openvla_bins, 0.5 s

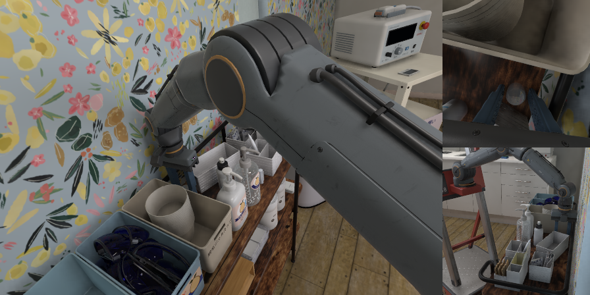R -116 145 798, 14 81 56, -89 -14 43, 50. Camera 1297, -14 -81 -57

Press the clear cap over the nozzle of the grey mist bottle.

128 128 128 128 128 128 61
